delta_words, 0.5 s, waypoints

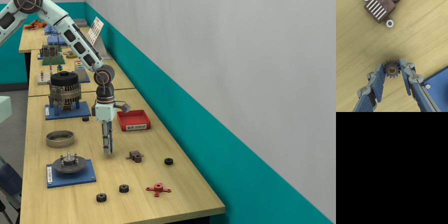R -223 668 1415, 0 100 -1, -6 -1 -100, 30. Base. Camera 1486, 0 35 94, 100 -1 0

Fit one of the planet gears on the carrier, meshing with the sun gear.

R left 58 up 76 near 118 cw 22 close 12
